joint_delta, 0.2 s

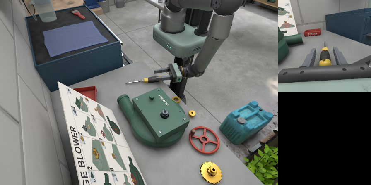R joints -79 68 1 124 102 -85 13, 300 231 46, 91 -40 -6, -40 -92 0, 49. Torso joints 584. Camera 704 757 629, -32 -59 -74, -87 50 -2

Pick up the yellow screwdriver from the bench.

R499527498484493503511500
